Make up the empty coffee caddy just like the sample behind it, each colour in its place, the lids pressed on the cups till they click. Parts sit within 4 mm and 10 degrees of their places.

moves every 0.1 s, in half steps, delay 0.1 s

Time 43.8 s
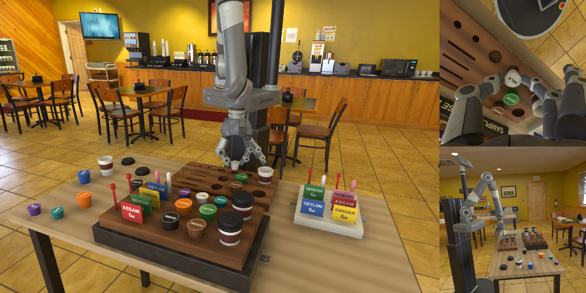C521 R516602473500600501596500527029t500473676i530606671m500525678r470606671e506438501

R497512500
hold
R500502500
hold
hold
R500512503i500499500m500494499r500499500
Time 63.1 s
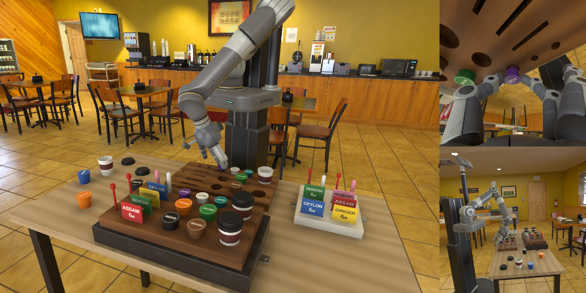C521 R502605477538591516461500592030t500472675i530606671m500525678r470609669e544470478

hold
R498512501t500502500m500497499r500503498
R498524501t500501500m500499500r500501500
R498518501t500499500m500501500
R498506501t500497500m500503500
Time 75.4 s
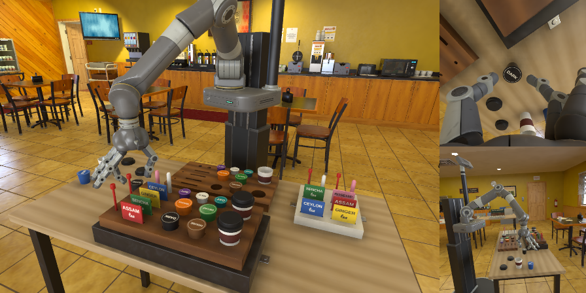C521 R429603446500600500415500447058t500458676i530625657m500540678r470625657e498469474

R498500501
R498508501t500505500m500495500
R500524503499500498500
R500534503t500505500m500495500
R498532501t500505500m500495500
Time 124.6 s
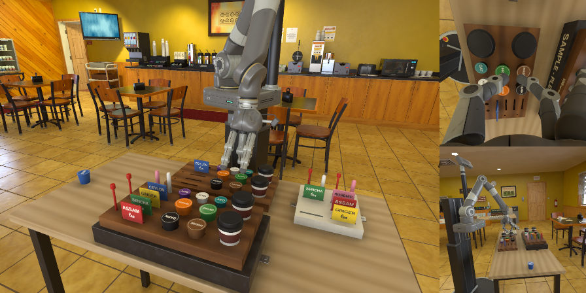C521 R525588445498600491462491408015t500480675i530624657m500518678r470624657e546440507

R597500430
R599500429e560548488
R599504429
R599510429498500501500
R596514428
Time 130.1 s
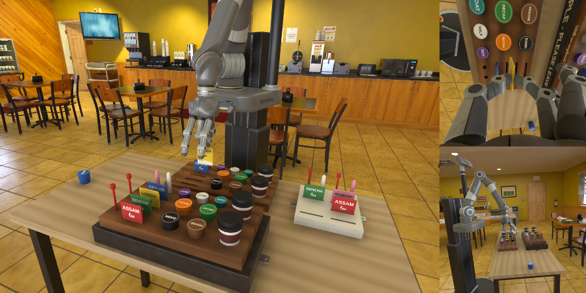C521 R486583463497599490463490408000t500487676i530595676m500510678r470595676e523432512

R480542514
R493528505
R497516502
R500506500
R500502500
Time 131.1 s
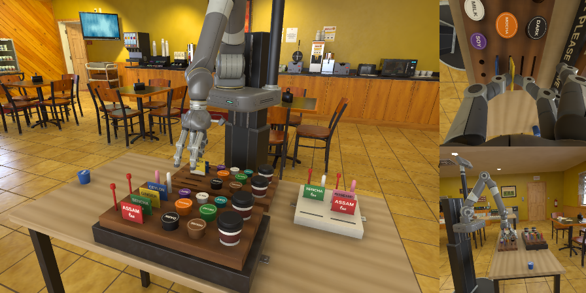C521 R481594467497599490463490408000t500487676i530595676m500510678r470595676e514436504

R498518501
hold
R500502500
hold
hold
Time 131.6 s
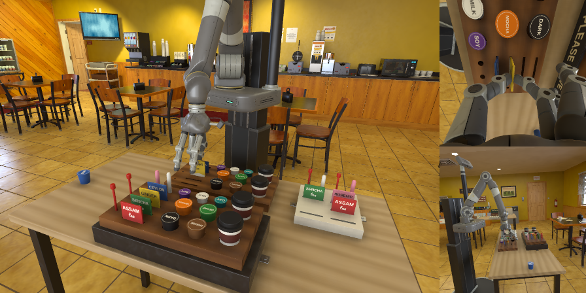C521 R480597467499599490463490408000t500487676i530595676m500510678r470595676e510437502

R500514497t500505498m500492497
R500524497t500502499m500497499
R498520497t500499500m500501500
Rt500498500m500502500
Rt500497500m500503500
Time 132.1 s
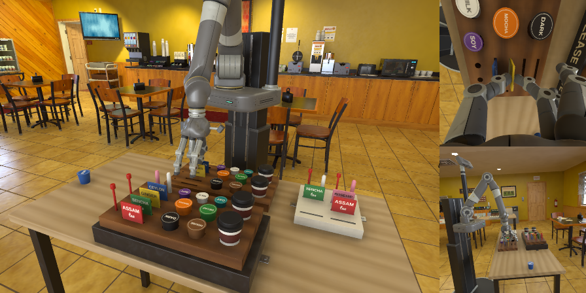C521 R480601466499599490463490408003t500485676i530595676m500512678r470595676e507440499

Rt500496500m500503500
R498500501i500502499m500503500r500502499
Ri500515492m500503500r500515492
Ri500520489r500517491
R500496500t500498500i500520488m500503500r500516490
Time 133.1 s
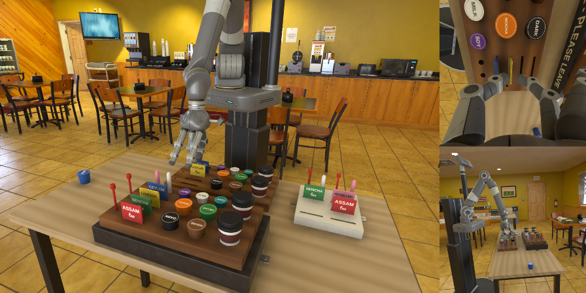C521 R481592466499599489463490408015t500480676i530623658m500518678r470624658e511436504

R543480482502500503500r500501499e558496513
R568492472502500503500e567504505
R588498465501502504500e570506502
R603500460502500506500e563508503
R611500457503500505500e568512504
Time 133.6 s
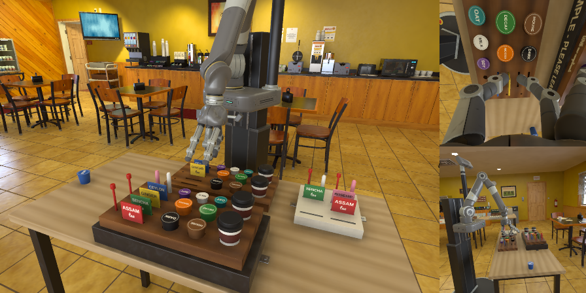C521 R498588459496599491462490408015t500480676i530624657m500518678r470625657e527435508

R614500454502500503500
R616500453501500504500
R617500455501500504500
R617500455501502504500
R616500453501502504500
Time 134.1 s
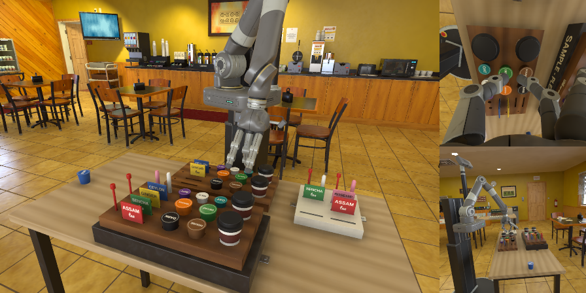C521 R529588447491599493463490408015t500480676i530624657m500518678r470625657e549440510

R616500453503500505500e579546508
R616500453503500505500e575550506
R614502454501500504500e566550503
R610500458500500503500e553548499
R596502462501500502500e532540490
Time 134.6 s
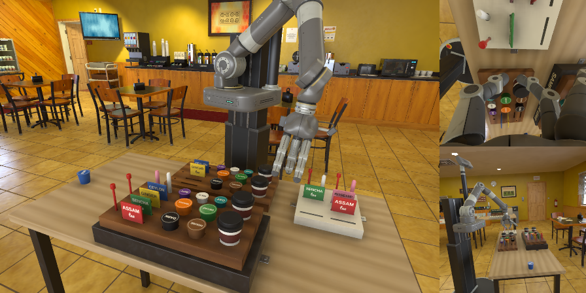C521 R561588434485599495462490408015t500480676i530624657m500518678r470625657e571453512

R576506469501500502500e517532483
R553512478e516528484
R532522487500498500500e514526488
R515528494
R503522498
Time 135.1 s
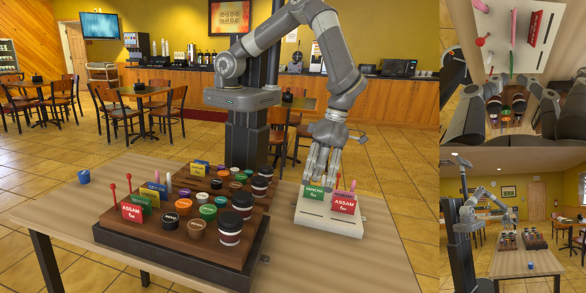C521 R577592427483599496463490408015t500480676i530624657m500518678r470625657e578463508

R500512500
hold
hold
hold
R497514500t500505500m500495500
R497528500498498501500
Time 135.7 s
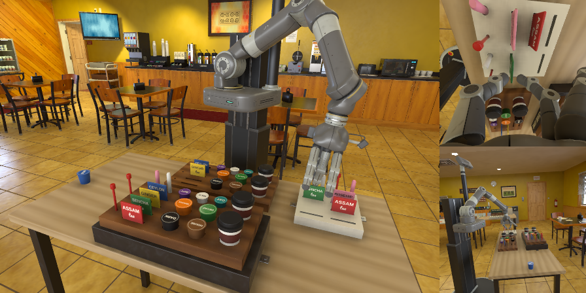C521 R577595427484599496463490408015t500480676i530624657m500518678r470625657e578466507

R499530498t500505500m500495500
R500522500t500505500m500495500
Rt500505500m500495500
Rt500505500m500495500
R500500500t500501499m500497498
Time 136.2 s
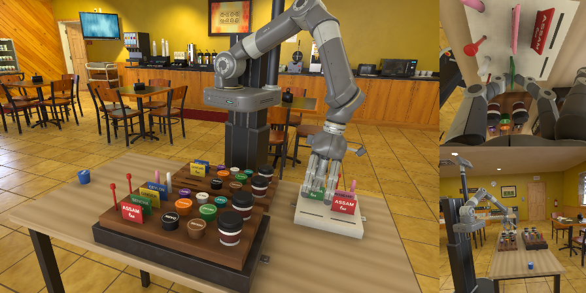C521 R577601427483598496464490407002t500486676i530624657m500512679r470625657e579469505

Rt500504498i500497502m500492496r500496504
Rt500506496i500493506m500488494r500493506
Rt500507497i500493506r500493506
Rt500507497i500492506m500488495r500492506
R500492500i500492506r500492506
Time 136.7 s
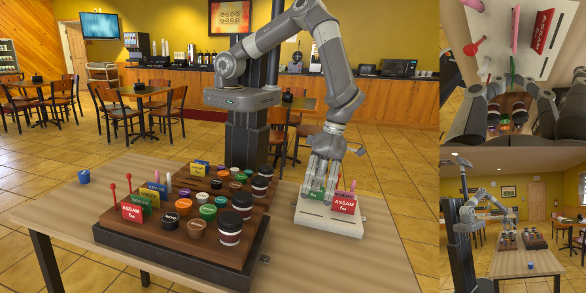C521 R577601427483598495464490407000t500487675i530619662m500511678r470619662e579469505

R500482500i500492506r500492506
R501468502i500492505r500492505
R500454503i500492505r500492505
R497440502
R490432502i500493504r500493504
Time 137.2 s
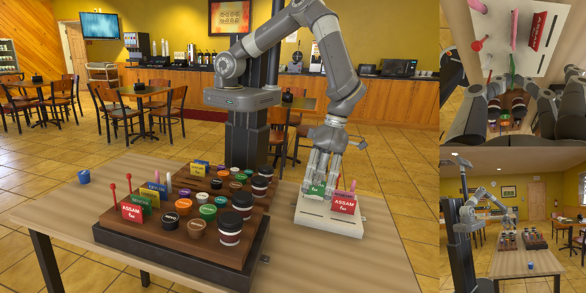C521 R577594427483598495464489407000t500487675i530606671m500511678r470607670e578465508

R473434507
R453440513e456446514
R427456522i500497501r500497501e446442511
R405470528e448448512
R395486534i500497501r500497501e452456512
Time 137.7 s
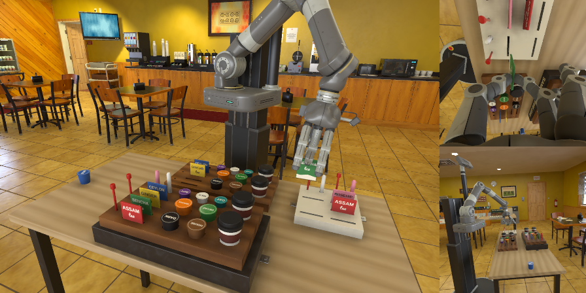C521 R567578430483598495464489407000t500487675i530599675m500511678r470600674e568451513

R389494536i500496501r500496502e452462509
R383498535e450466506
R381500536e448470502
R384500537e448472502
R384500537e448476499
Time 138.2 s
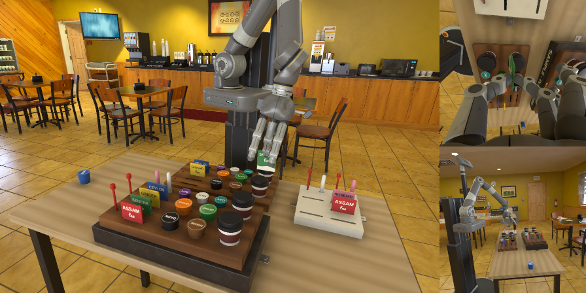C521 R536576440484599495464489407000t500487675i530594676m500511678r470595676e554440515

R383500535e447478498
R383502535e448482495
R386510536e449488489
R386520536e449496479
R392536534
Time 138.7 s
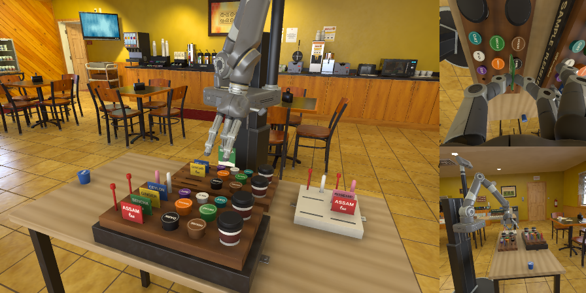C521 R504577450484599495464490407000t500487675i530594676m500511678r470595677e538434514

R402548531
R421550523
R439544518
R462536512
R483526507
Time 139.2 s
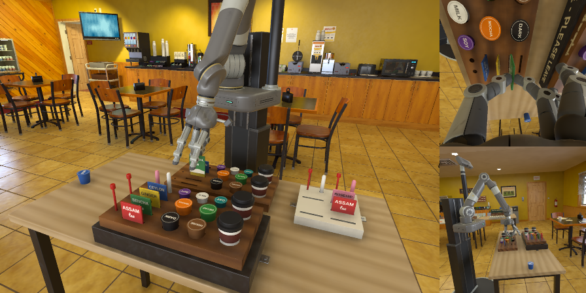C521 R480589457484599496464490407000t500487675i530594676m500511678r470595677e524437503

R495518503
R498510501
R500504500
hold
hold
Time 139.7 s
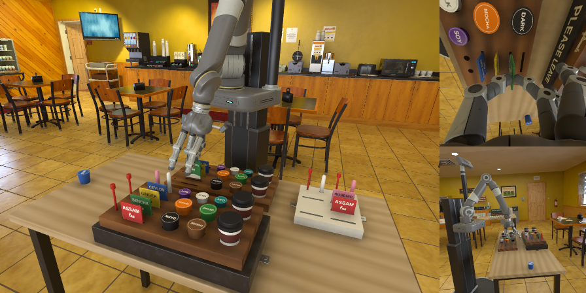C521 R478593458483598495464490407000t500487675i530594676m500511678r470595677e521440499

R498506501499500496500
R497510502498500494500
R496514501
R500516500
R503512500
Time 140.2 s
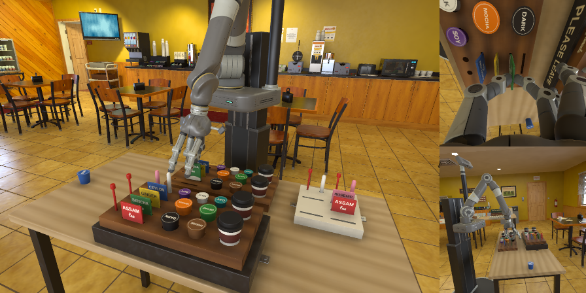C521 R477596458486599495464490407000t500487675i530594676m500511678r470595677e518440498

hold
hold
hold
R499512498t500505498m500492497
R498524497497500500500t500502499m500497499
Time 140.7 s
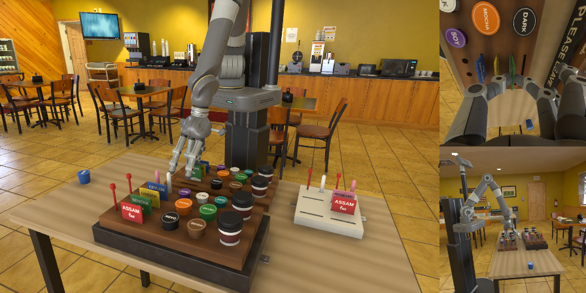C521 R478597458486599495464490407000t500487675i530594676m500511678r470595677e517441497

R498518497t500499500m500501500
R499506498t500498500m500502500
R500500500t500497500m500503500
Rt500496500m500503500
Ri500504498m500503500r500504498
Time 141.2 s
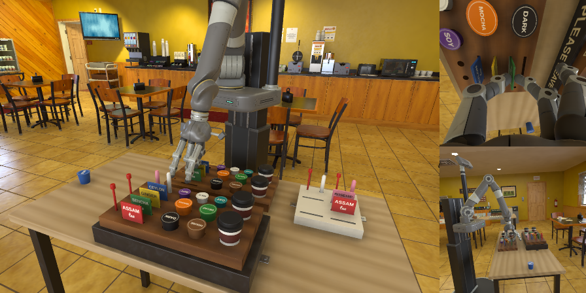C521 R477600458486599493464489408007t500484675i530594676m500514678r470595677e515443495

Rt500497500i500515493r500517491
Ri500522488m500502500r500522486
R500494500t500497500i500519488m500503500r500520486
R500484500i500515489r500514490
R501468502i500510492r500509493
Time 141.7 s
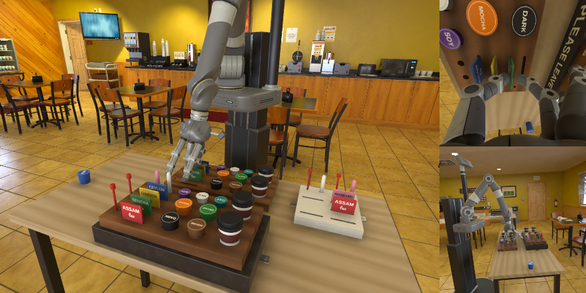C521 R477599458486599493464489408013t500481676i530616664m500517678r470617663e515442495

R501450502r500505496
R508448497i500503497
R525464490
R547482480i500501499r500501499
R573492468502500499500
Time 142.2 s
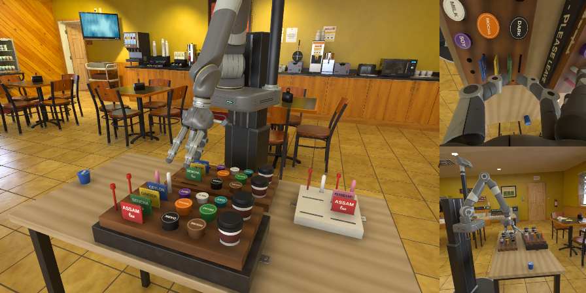C521 R481589456486599493463488408016t500479676i530624657m500518678r470624658e520437503

R595498461500500497500e562510498
R607500454e568514499
R615502452498500497500e566518500
R618500452e562518501
R617500450499500496500e559520500
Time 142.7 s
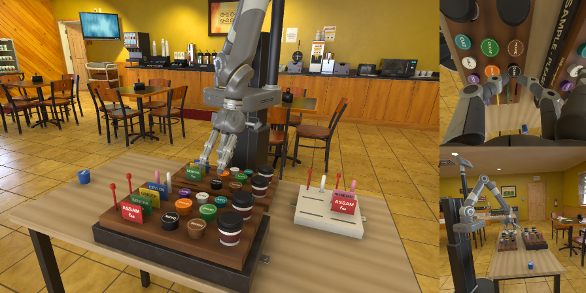C521 R509588444488599493463489408016t500479676i530624657m500519678r470624657e537439504

R617500450499500496500
R617500450499500496500
R617498450498500497500
R618502452497500495500
R618506452
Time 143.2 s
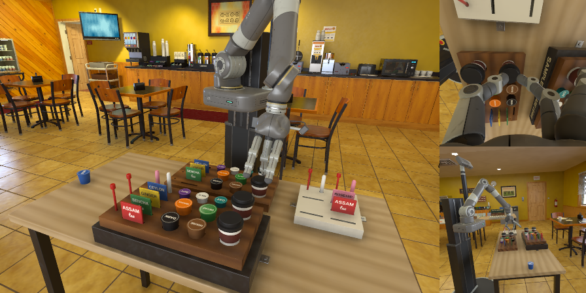C521 R541588431491599492462489408016t500479676i530624657m500519678r470624657e553447504

R617510450499500496500
R617514450499500496500e551550486
R615518451497500495500e550554487
R613518453497500495500e544556486
R602514458
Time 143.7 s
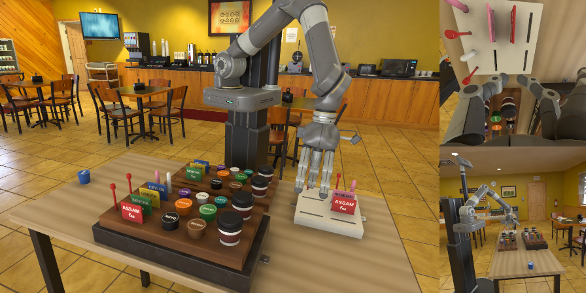C521 R574592417494599491462490408016t500479676i530624657m500519678r470624657e567460500

R584510463498500497500
R562508474
R541504481498500497500
R522502490
R508502497
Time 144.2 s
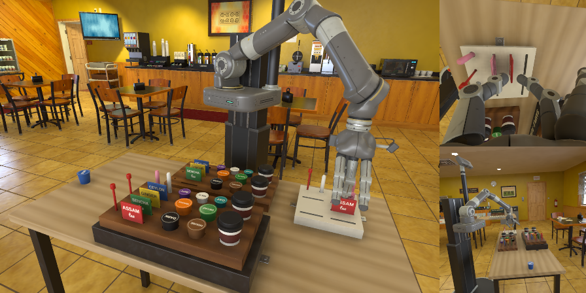C521 R592594409495599491461490408016t500479676i530624657m500519678r470624657e575472497

hold
hold
hold
R498514501502498499500t500504500m500495500
R497526500502496499500
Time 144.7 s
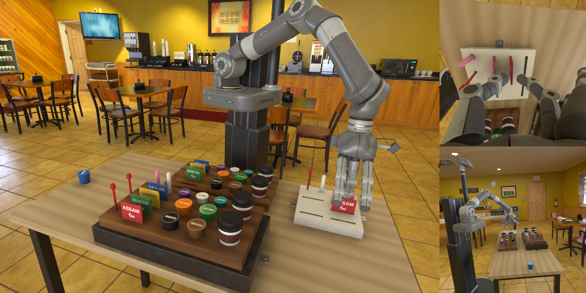C521 R593595409496599490461490408016t500479676i530624657m500518678r470624657e575473497

R499528498t500504500m500495500
R499522498499498498500t500504500m500495500
R498512501t500504500m500495500
Rt500504500m500495500
Rt500501500m500498499
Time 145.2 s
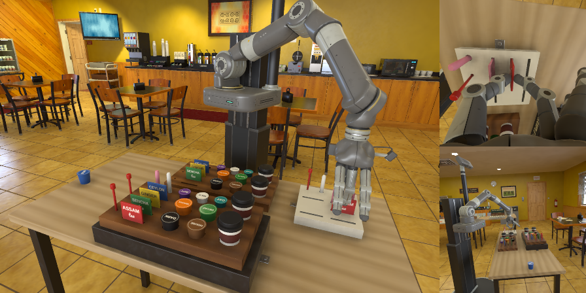C521 R592600409497600491463490407003t500485676i530624657m500511679r470624657e574475494

Rt500502499i500499501m500495498r500499501
Rt500505498i500494505m500491496r500494505
Rt500507497i500493506m500488495r500493506
Ri500492506r500492506
R500492500t500507497i500492506m500488495r500492506
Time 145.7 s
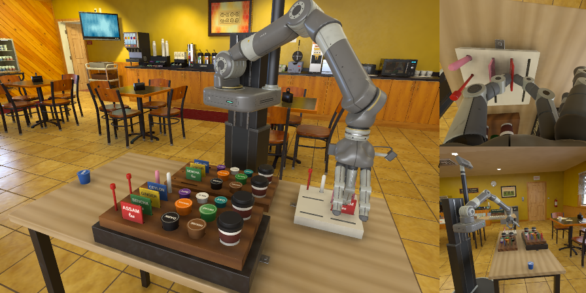C521 R592600409497600491463490407000t500486676i530619662m500509678r470619662e574475494

R500484500i500492506r500492506
R498468501i500492505r500492505
R498454501t500507497i500492505m500489495r500492505
R496440501i500492505r500492505
R488434504i500492505r500492505
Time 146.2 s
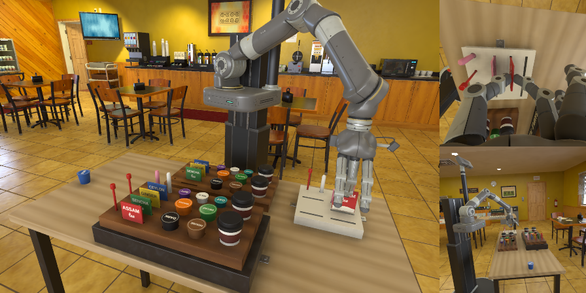C521 R592592409497600490463490407000t500486675i530607670m500509678r470607670e573471496

R466436511i500492504r500492504
R445442519i500493504r500493503e478448528
R420454529i500494503r500495502
R400468535r500496502
R385482539
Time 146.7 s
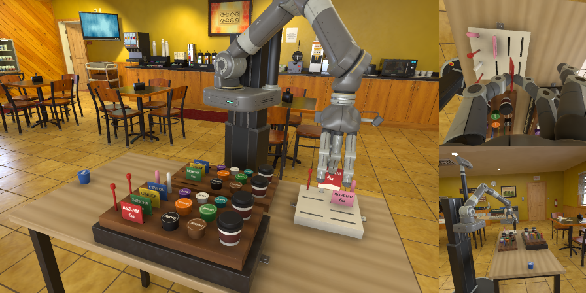C521 R578577414498599490463490407000t500486675i530596676m500509678r470596675e567457503

R379494540
R380500542
R382500541
R382498541
R380500542e452472509
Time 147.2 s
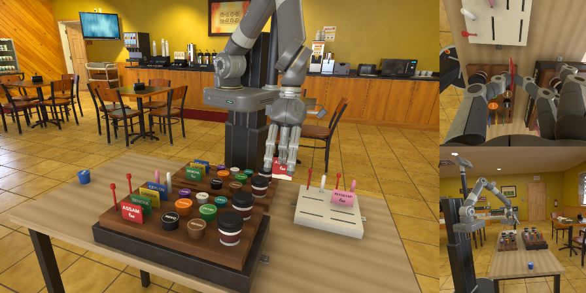C521 R545576425498599490463490407000t500486675i530595676m500509678r470594677e551443507

R380500542e451476507
R379500540
R381500539
R382500541
R380500542
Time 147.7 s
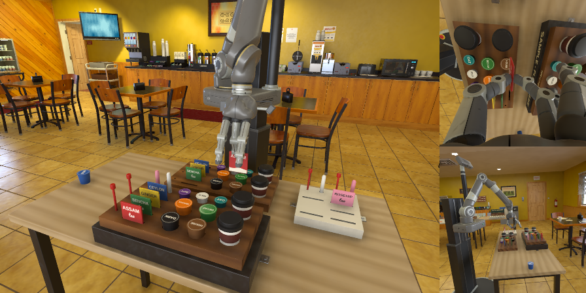C521 R513576437498600490463490407000t500486675i530595676m500509678r470594677e535436509

R382504541
R385520538
R396538536
R414552531
R436556523e463526458
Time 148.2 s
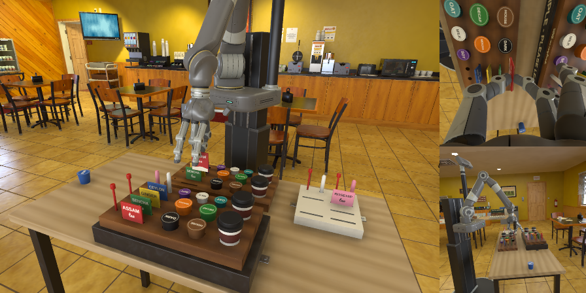C521 R482582447498600491463490407000t500486675i530595676m500509678r470594677e518435506

R459550514e474526462
R480540507e479520473
R492526503e486512483
R498514501e493506490
R500506500e498502497
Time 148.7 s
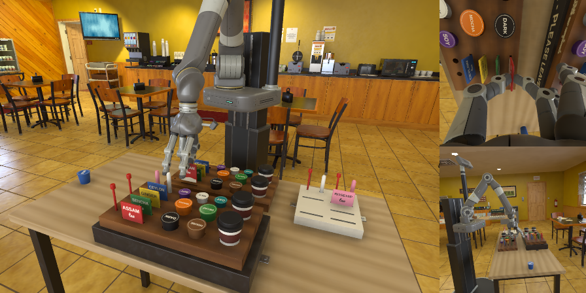C521 R474593450498600491463491407000t500486675i530595676m500509678r470594677e510440498

Re500502500
hold
hold
R499504498
R499508498499502498500
R499514498
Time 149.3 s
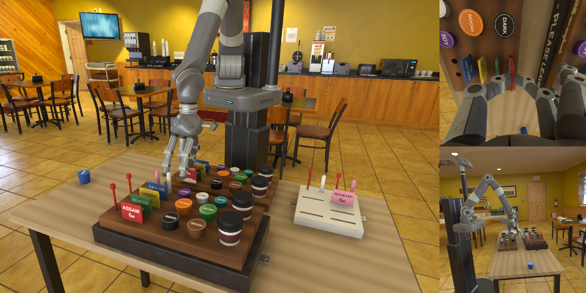C521 R474594450497600491463490407000t500486675i530595676m500509678r470594677e510441497

R498518501
hold
R500504500
hold
hold
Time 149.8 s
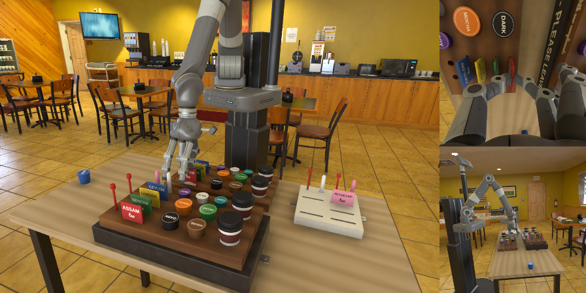C521 R474597450498600490462490408000t500486675i530595676m500509678r470594677e508443495

R499512498t500506498m500492497
R499522498499498498500t500502499m500497499
R499518498t500499500m500501500
R500508500t500498500m500502500
Rt500497500m500503500
